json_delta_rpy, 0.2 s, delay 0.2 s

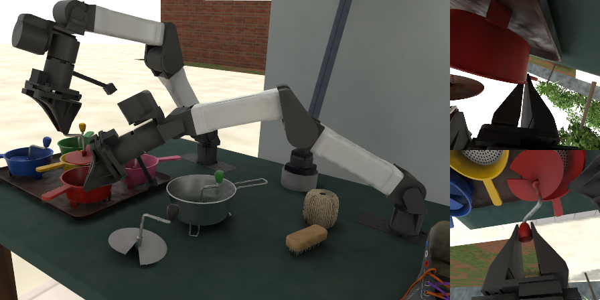R 494 -353 174, 31 -2 -95, -9 99 -5, 19. L 499 -249 62, 73 -51 -46, 48 86 -19, 4. Camera 881 438 402, -74 -60 -31, -64 76 6

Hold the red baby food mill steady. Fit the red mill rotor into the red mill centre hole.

{"right": {"position": {"x": -1.5, "y": 7.7, "z": -14.4}, "rotation": {"roll": 0.0, "pitch": -2.0, "yaw": -6.7}, "grip": 0.11}, "left": {"grip": 0.00}}
